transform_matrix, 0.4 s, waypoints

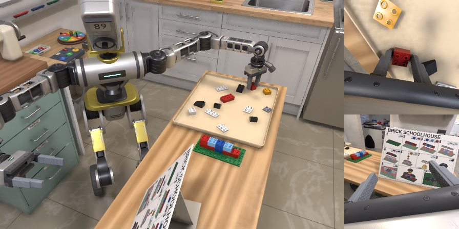R 640 -246 213, 40 91 -7, 87 -36 33, 110. L 154 706 23, 0 0 -100, 21 -98 0, 43. Base. Camera 1235 -91 818, -75 25 -61, 31 95 1
right matrix: -0.275 0.874 0.400 0.640 0.195 -0.357 0.914 -0.246 0.941 0.329 -0.072 0.213; gripper: 0.110
left matrix: 0.978 0.208 0.000 0.154 0.208 -0.978 -0.001 0.706 0.000 0.001 -1.000 0.023; gripper: 0.043
base: 0.000 0.000 0.000

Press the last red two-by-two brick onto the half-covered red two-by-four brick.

left matrix: 0.978 0.207 0.000 0.155 0.207 -0.978 -0.001 0.706 0.000 0.001 -1.000 0.027; gripper: 0.001
